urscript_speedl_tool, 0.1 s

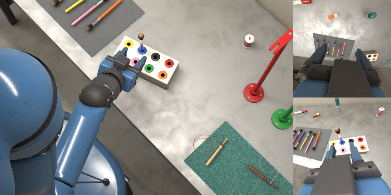R -47 1227 519, 37 59 72, 89 0 -46, 47. L -60 1106 841, 0 100 0, 68 0 -73, 94. Camera 1357, -1 95 31, 100 1 0

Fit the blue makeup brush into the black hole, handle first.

speedl(in_tool([0.003, -0.012, 0.001, 0.03, -0.02, -0.02]), a=5) # right
rq_move(128) # right
speedl(in_tool([0.000, 0.000, 0.000, 0.00, 0.00, 0.00]), a=5) # left
rq_move(0) # left
